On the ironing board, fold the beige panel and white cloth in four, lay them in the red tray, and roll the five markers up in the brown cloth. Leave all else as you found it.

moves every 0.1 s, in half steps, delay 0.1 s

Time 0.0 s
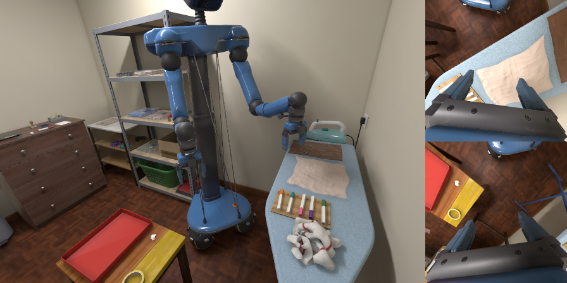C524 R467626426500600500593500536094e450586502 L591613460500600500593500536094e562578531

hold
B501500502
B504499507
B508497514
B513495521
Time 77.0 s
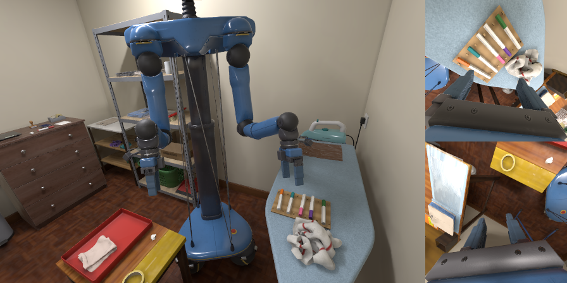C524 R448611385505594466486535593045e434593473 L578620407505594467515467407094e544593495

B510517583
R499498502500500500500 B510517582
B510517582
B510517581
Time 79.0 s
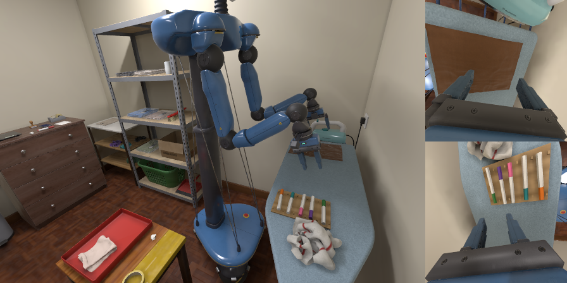C524 R592611410530594482419535548044e512593454 L657620525528594483581467453094e568593552

hold
R497500497
R490502483502504501500
R482506466504510502500
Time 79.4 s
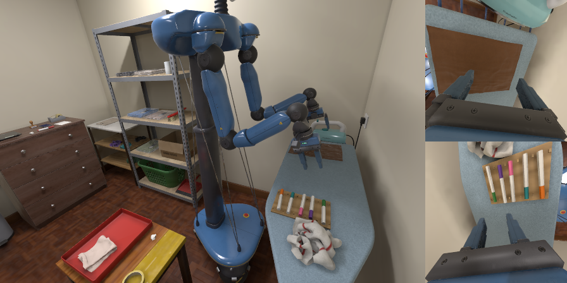C524 R592611410530594482419535548044e512593455 L657620525529594483582467453094e568593552

R470510448506514502500
R462512436507516503500
R458514430507518503500
R459514428507520503500
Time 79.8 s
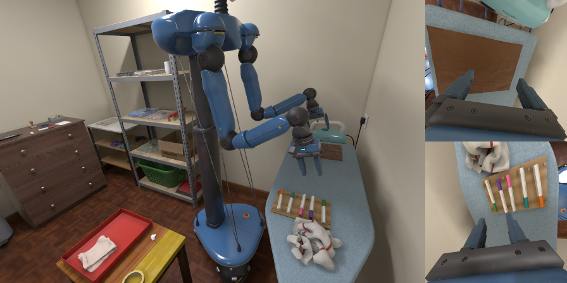C524 R586613400526595484424531557044e513593452 L657620525529594483582467453094e568593552

R459514428507520503500
R460512431507518503500
R460512431507518503500
R460512431507518503500
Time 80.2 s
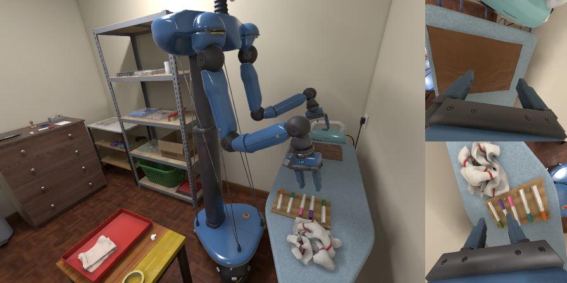C524 R577617384522597486432525569044e514592445 L657620525529594483582467453094e568593552

R458514430506518502500
R458514430506520502500
R460512431507520503500
R462512431507518503500
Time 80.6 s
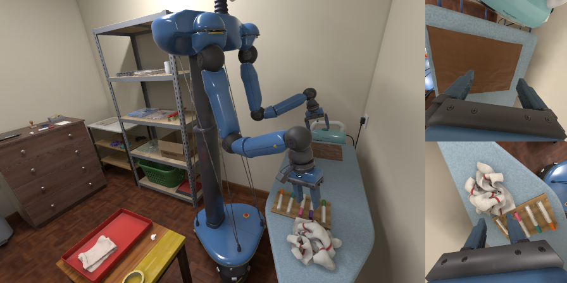C524 R568620368519598489443520579044e515590437 L657620525529594483582467453094e568593552

R469510445505514504500
R478506465503510503500
R490502483
hold
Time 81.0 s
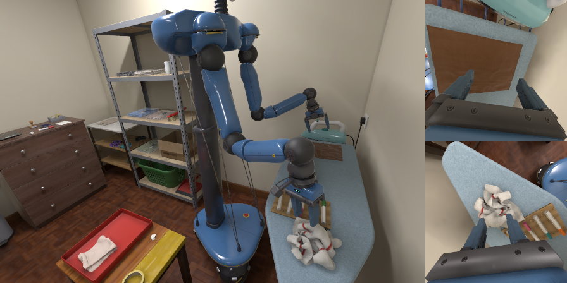C524 R561622356515599492451515586044e516586429 L657620525529594483582467453094e568593552

hold
hold
hold
hold
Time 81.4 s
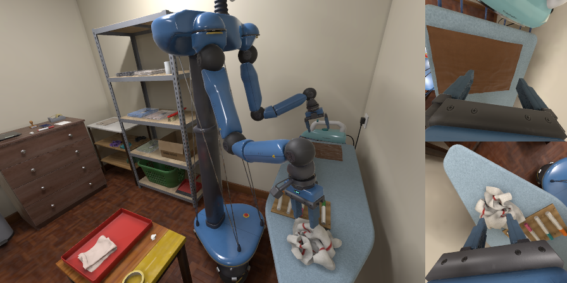C524 R561622356515599491452515586044e516586428 L657620525529594483582467453094e568593552

R494500498505506498500
R487500494509514495497
R482500490513520495500
R481500489518524495500
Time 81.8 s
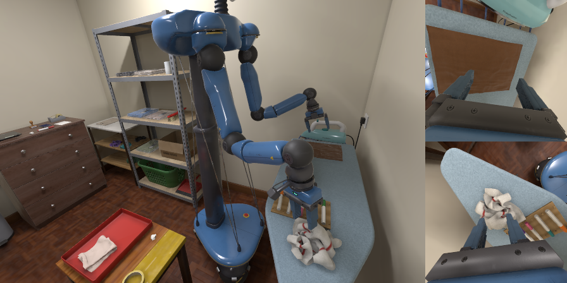C524 R559622355517598495458512590043e516586427 L657620525529594483582467453094e568593552

R481500489518526493500
R481502489518528493500
R481504489518528493500
R482504490518528493497
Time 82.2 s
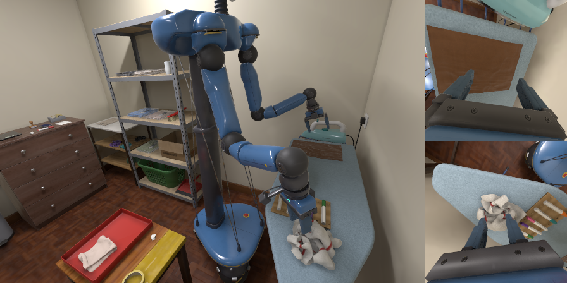C524 R555623352522598505478500597042e514584422 L657620525529594483582467453094e568593552

R482504490518526493500
R484504491518526493500
R485504489518528493500
R487506490518528495500
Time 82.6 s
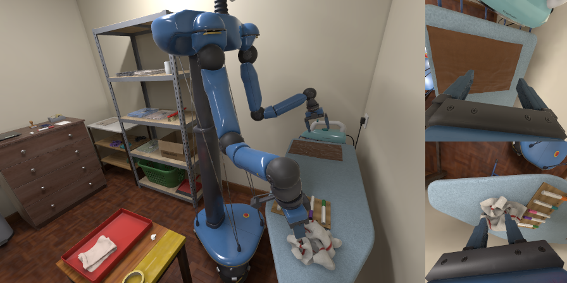C524 R551624350530594514501485599039e511582417 L657620525529594483582467453094e568593552

R487508490518526495500
R489508491518526493496
R488508493518528493500
R488508493518528493495
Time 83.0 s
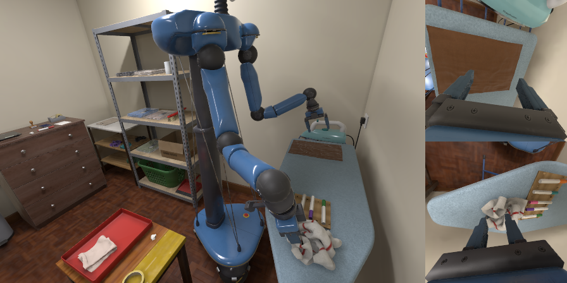C524 R549626348537591520517472595039e509580414 L657620525529594483582467453094e568593552

R490508493518526493500
R492508494518526493500
R493510495518526493500
R493510495518528493500
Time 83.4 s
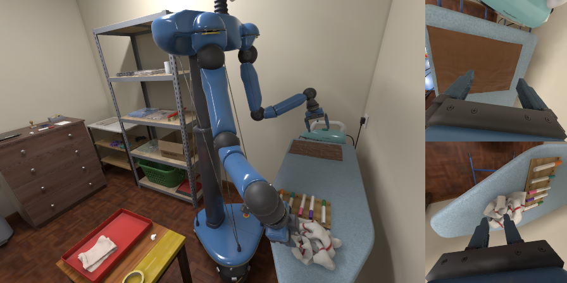C524 R547628346547585524534458584034e507579412 L657620525529594483582467453094e568593552

R493510495518528493500
R493510495518526495497
R497512497518526495500
R499512497517528492495
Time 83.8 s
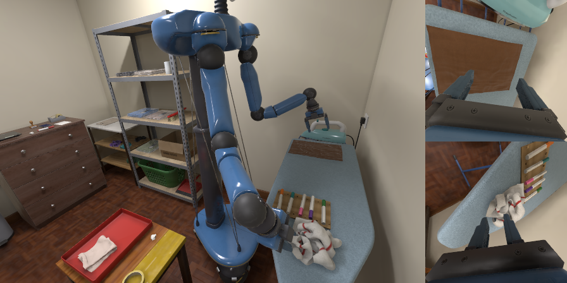C524 R546630345556579525547445569034e504578410 L657620525529594483582467453094e568593552

R497514497518528493500
R499516497518526493500
R500520496518526493500
R500526496518528493500
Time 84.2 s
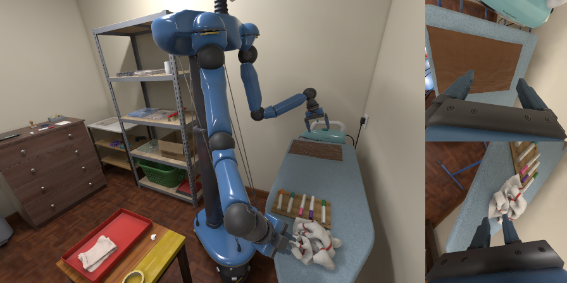C524 R545634344566571523557432546029e501578409 L657620525529594483582467453094e568593552

R502528496518528493500
R503532499518528495496
R503532497518526495500
R503532497517526492500
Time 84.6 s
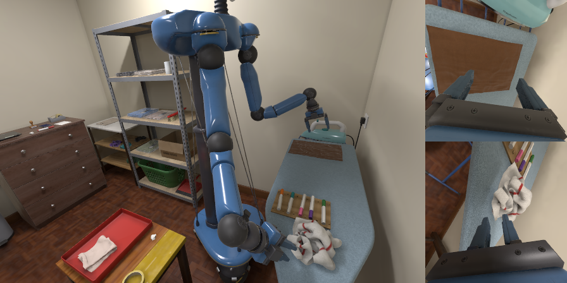C524 R546641344574565518561424523029e500577409 L657620525529594483582467453094e568593552

R502526496513522495500
R501520498510514498500
hold
R500502500500502500500
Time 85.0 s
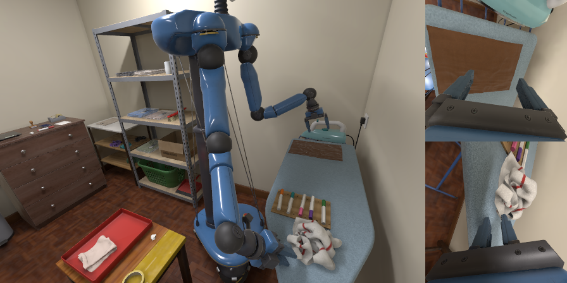C524 R546646343578562514561421511025e499577408 L657620525529594483582467453094e568593552

hold
hold
hold
hold
R507500503
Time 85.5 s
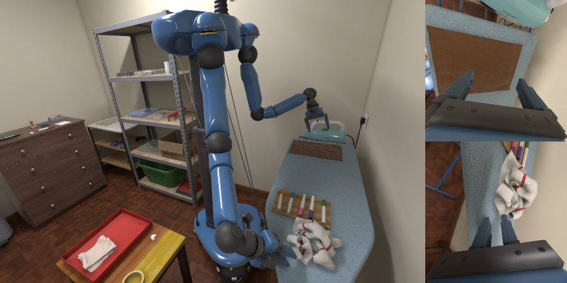C524 R546646343578562513561421511025e499577408 L657620525529594483582467453094e568593552

R514500504
R522500505
R526500505501500498500
R528500506
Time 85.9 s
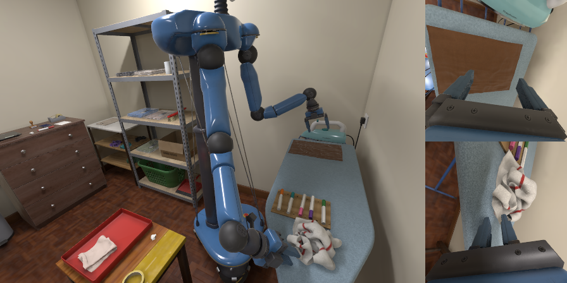C524 R551646344578561514560421510025e501577409 L657620525529594483582467453094e568593552

R526500505
R522500505
R514500502
R508500501
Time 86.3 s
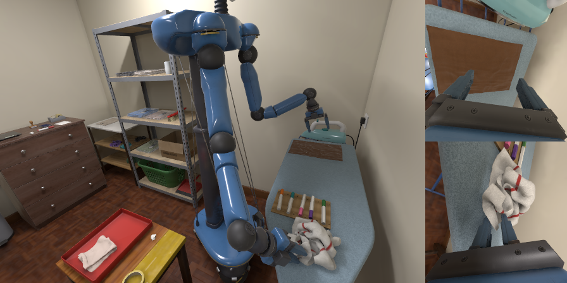C524 R555646345578561514560421510025e503578410 L657620525529594483582467453094e568593552

hold
R500498500
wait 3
R500500500500500500490
R500500500500500500490
R500500500499500502490
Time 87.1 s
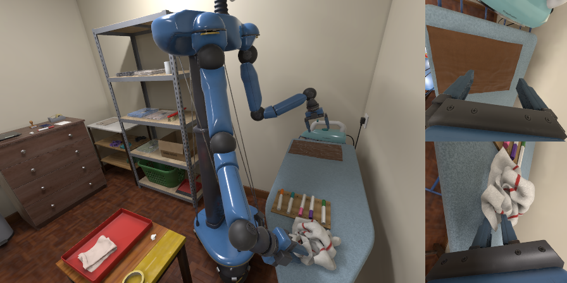C524 R556646345578561514560421510025e503578410 L657620525529594483582467453094e568593552

R500500500499500502490
R500500500500500500493
R500500500500500500493
R500500500500500500493
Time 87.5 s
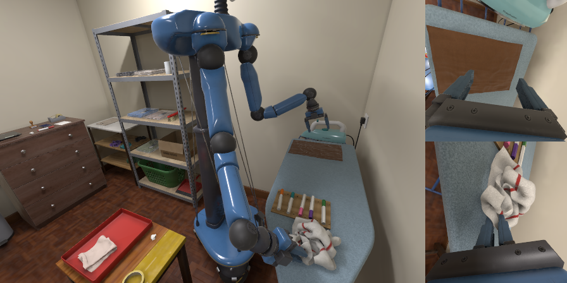C524 R556646345578562513561421511015e503578410 L657620525529594483582467453094e568593552

R500500500500500500495
hold
hold
hold
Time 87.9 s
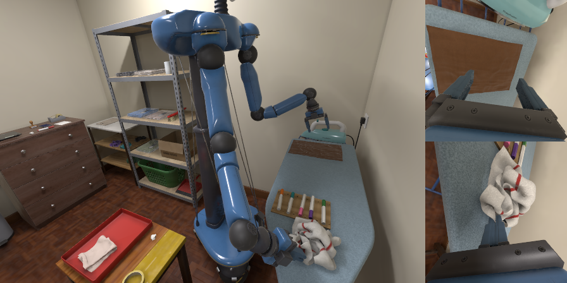C524 R556646345578562513561421511002e503578410 L657620525529594483582467453094e568593552

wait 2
R500484500
R501466498500502500500
R503450499500504500500
R503438499500504500500
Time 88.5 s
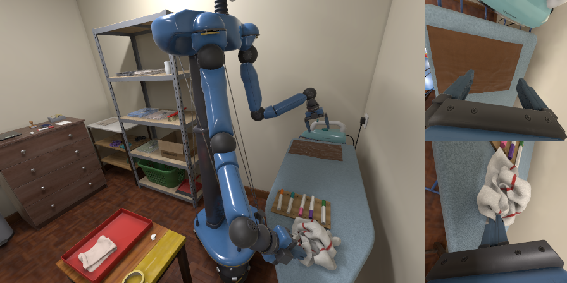C524 R556643344578562513561421510002e503579412 L657620525529594483582467453094e568593552

R503432499501506498500
R505432498501506498500
R505434498501508498500
R505432498501510498500
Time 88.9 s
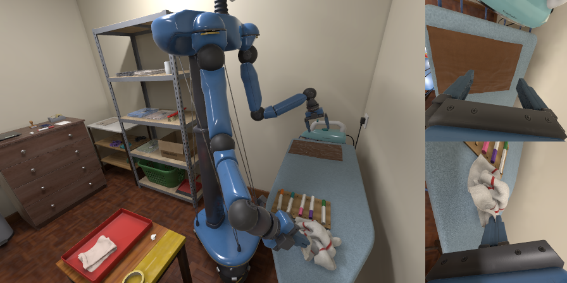C524 R557629344578562510561421508002e503583418 L657620525529594483582467453094e568593552

R506434501502510496500
R507432499500510496500
R506432501500510496500
R508434501501510498500
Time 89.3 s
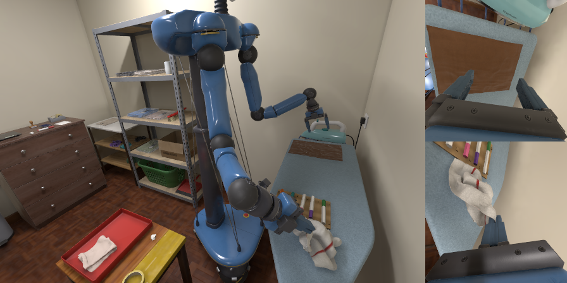C524 R558614344580560503560420503002e503585421 L657620525529594483582467453094e568593552

R508434501501510498500
R509432499500510496500
R509434499500510496500
R509434499499510497500
